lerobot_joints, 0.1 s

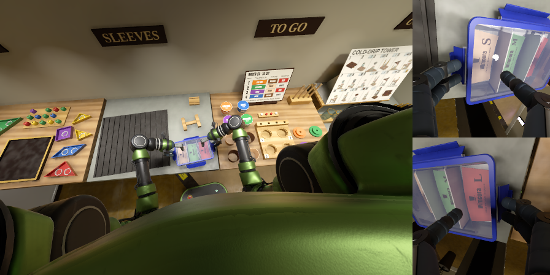R joints 4 -10 109 60 -98 97, 390 -101 76, -3 33 -94, -2 -94 -33, 57, tips 0 -36 145, 12 37 146, -12 37 146. L joints 3 -10 108 60 -98 97, 391 96 74, -3 -34 -94, 0 -94 34, 57, tips 0 37 145, 12 -37 146, -12 -37 147. Torso joints 743. Base. Camera 90 -14 866, 40 -9 -91, -23 -97 0
{"right_j1.pos": 3.7, "right_j2.pos": -10.2, "right_j3.pos": 108.9, "right_j4.pos": 59.9, "right_j5.pos": -98.2, "right_j6.pos": 97.5, "right_grip.pos": 45, "right_thumb_x.pos": 0.0, "right_thumb_y.pos": -36.4, "right_thumb_z.pos": 144.9, "right_index_x.pos": 11.5, "right_index_y.pos": 37.2, "right_index_z.pos": 146.0, "right_middle_x.pos": -11.5, "right_middle_y.pos": 37.2, "right_middle_z.pos": 146.1, "left_j1.pos": 3.1, "left_j2.pos": -9.9, "left_j3.pos": 108.1, "left_j4.pos": 60.4, "left_j5.pos": -98.0, "left_j6.pos": 96.9, "left_grip.pos": 45, "left_thumb_x.pos": 0.0, "left_thumb_y.pos": 37.0, "left_thumb_z.pos": 145.1, "left_index_x.pos": 11.5, "left_index_y.pos": -36.6, "left_index_z.pos": 146.4, "left_middle_x.pos": -11.5, "left_middle_y.pos": -36.8, "left_middle_z.pos": 146.6, "t1.pos": 743.1, "forward.pos": 0.0, "left.pos": 0.0, "turn_left.pos": 0.0}

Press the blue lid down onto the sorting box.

{"right_j1.pos": -1.7, "right_j2.pos": -7.2, "right_j3.pos": 110.4, "right_j4.pos": 47.7, "right_j5.pos": -98.0, "right_j6.pos": 101.5, "right_grip.pos": 51, "right_thumb_x.pos": 0.0, "right_thumb_y.pos": -41.5, "right_thumb_z.pos": 145.3, "right_index_x.pos": 11.5, "right_index_y.pos": 40.4, "right_index_z.pos": 145.7, "right_middle_x.pos": -11.5, "right_middle_y.pos": 40.4, "right_middle_z.pos": 145.8, "left_j1.pos": -2.5, "left_j2.pos": -7.1, "left_j3.pos": 110.2, "left_j4.pos": 47.6, "left_j5.pos": -97.4, "left_j6.pos": 101.6, "left_grip.pos": 52, "left_thumb_x.pos": 0.0, "left_thumb_y.pos": 41.9, "left_thumb_z.pos": 144.7, "left_index_x.pos": 11.5, "left_index_y.pos": -40.8, "left_index_z.pos": 146.4, "left_middle_x.pos": -11.5, "left_middle_y.pos": -41.0, "left_middle_z.pos": 146.6, "t1.pos": 743.1, "forward.pos": 0.2, "left.pos": 0.0, "turn_left.pos": 0.0}
